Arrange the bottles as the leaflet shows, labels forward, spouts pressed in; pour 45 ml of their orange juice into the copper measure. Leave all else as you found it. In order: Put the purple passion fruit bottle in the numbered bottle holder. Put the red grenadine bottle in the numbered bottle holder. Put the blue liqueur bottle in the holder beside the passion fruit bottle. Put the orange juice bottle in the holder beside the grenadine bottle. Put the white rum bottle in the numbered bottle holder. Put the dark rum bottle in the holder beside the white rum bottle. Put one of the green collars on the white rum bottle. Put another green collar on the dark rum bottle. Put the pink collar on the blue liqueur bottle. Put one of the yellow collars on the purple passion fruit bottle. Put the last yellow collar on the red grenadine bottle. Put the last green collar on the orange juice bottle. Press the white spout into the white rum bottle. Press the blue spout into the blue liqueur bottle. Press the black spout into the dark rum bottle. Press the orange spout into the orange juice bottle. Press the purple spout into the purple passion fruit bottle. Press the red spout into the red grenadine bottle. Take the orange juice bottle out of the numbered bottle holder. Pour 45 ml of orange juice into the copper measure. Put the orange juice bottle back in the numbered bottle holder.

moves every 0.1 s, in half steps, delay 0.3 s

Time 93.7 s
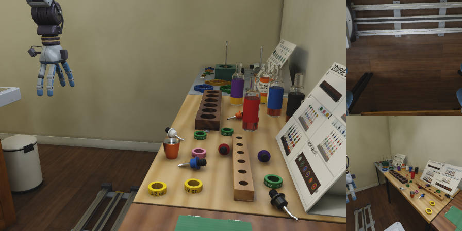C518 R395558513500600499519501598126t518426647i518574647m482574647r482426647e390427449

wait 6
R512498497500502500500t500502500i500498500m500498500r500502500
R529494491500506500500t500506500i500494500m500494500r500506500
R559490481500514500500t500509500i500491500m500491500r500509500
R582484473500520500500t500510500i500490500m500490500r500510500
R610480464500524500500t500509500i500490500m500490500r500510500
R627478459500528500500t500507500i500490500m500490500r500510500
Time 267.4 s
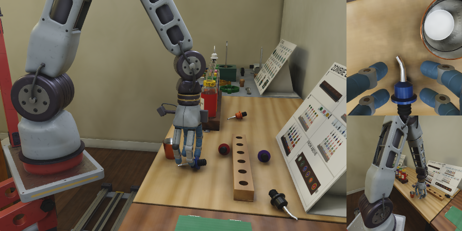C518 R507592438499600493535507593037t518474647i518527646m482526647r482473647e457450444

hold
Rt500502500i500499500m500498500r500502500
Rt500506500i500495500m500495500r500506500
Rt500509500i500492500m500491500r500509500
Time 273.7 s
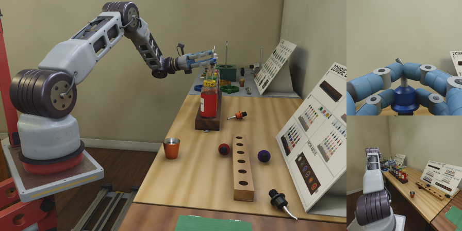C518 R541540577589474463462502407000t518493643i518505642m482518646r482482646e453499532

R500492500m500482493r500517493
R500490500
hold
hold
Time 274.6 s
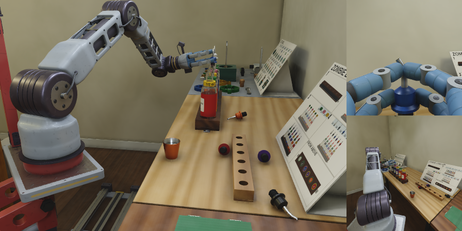C518 R541538577590475463462501407000t518493643i518505642m482519646r482482646e453498531

Rt500482503i500520504m500507500r500492500
Rm500508500r500491500
Rt500492501i500510502m500508500r500492501
Rm500503501r500497501
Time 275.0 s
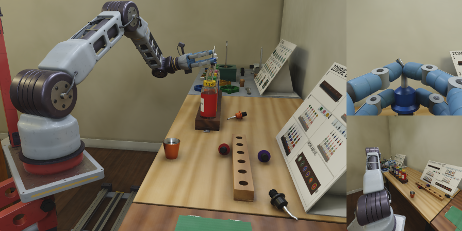C518 R541539577590475463462501407012t518485645i518513644m482520646r482481646e453498531

Rm500501500r500499500
Rm500499500
hold
hold
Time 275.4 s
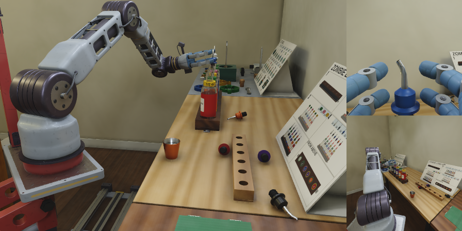C518 R541539577590475463462501407036t518474646i518526647m482527647r482473646e453498531

R472500512
R447498516507500500500
R443492490532500501500
R461484449559502501500
R476478418581506497500
R485476405591512494500
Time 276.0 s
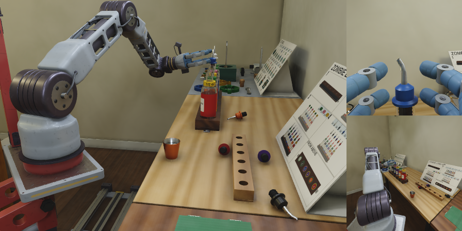C518 R534539579590477463463505407036t518474646i518526647m482527647r482473646e448496532

R493476398593520491500
R494474396593526488500
R494476396588532485500
R495476395585538482500
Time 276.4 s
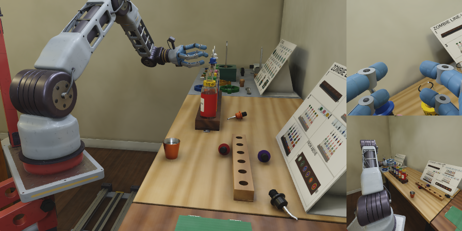C518 R530535562588499452460554426037t518474646i518526647m482527647r482473646e445478520

R499482396581546477500
R502486395578550475500
R507494396573552471500
R511498394570554469500
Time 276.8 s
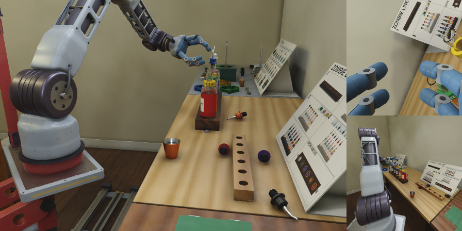C518 R528531540577523440458589480037t518474646i518526647m482527647r482473646e444465506

R517506396566558467500
R521512394566562464500
R523520393562564463500
R527524391558566461500
